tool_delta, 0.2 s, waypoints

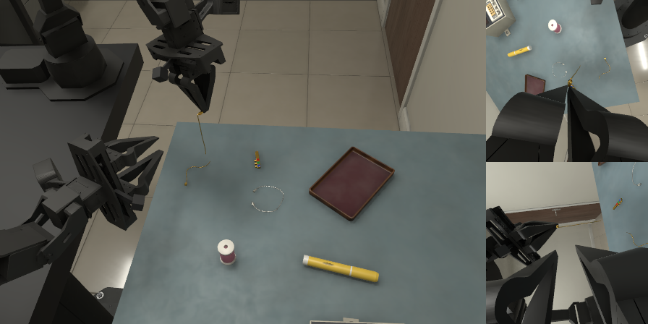R -165 429 392, 54 12 83, 6 98 -18, 24. L -88 414 466, 23 96 -18, -66 29 69, 2. Camera 633, -5 77 64, 100 7 0

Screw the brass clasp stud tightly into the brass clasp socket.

R503499514509511468500 L500500501500500500498
